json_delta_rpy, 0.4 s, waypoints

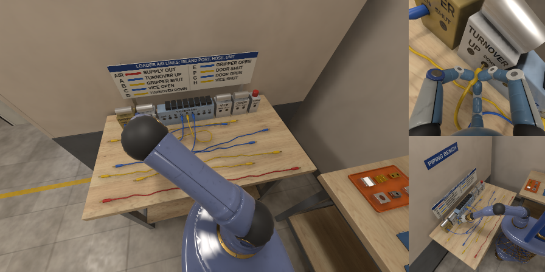R 651 302 63, 75 21 -62, 29 -96 2, 10, tips 0 -14 132, 9 5 132, -12 8 132. Base. Head -12 52. Camera 14 136 711, 60 -13 -79, -21 -98 0

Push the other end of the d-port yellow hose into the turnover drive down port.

{"arm": {"position": {"x": 7.3, "y": -0.5, "z": -0.2}, "rotation": {"roll": 0.0, "pitch": 0.1, "yaw": 0.0}, "grip": 0.00, "thumb": {"thumb_x": -1.0, "thumb_y": 12.0, "thumb_z": -9.0}, "index": {"index_x": -2.0, "index_y": -1.0, "index_z": 0.0}, "middle": {"middle_x": 14.0, "middle_y": -15.0, "middle_z": -16.0}}}
